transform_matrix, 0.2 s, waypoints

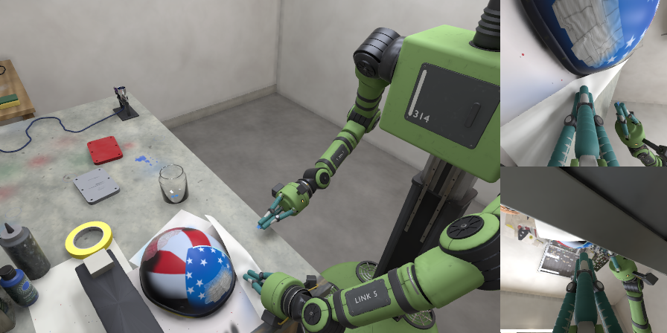R 416 -216 44, 99 11 -12, -16 49 -85, 2. L 530 -122 18, 6 -88 -47, 16 -46 87, 3. Camera 801 228 708, -48 -62 -62, -80 60 1
right matrix: 0.036 -0.159 0.987 0.416 -0.862 0.494 0.112 -0.216 -0.505 -0.855 -0.119 0.044; gripper: 0.002
left matrix: 0.985 0.162 0.060 0.530 0.129 -0.456 -0.880 -0.122 -0.115 0.875 -0.470 0.018; gripper: 0.003

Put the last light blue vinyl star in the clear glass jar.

right matrix: -0.016 -0.154 0.988 0.421 -0.862 0.502 0.064 -0.265 -0.506 -0.851 -0.140 0.054; gripper: 0.000
left matrix: 0.985 0.162 0.060 0.530 0.129 -0.457 -0.880 -0.123 -0.115 0.875 -0.471 0.018; gripper: 0.007
